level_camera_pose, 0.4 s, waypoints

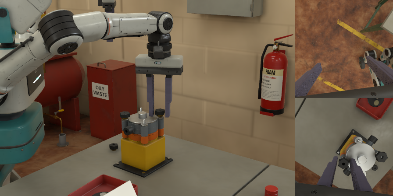R 29 410 1172, 0 100 0, -98 0 21, 36. L -153 277 1742, 0 100 0, 1 0 -100, 128. Camera 572, 0 30 95, 100 2 0
R507603543500600500402500521036 L462569686500600500501500400128

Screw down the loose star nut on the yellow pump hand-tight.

R507602543500600500400500510036
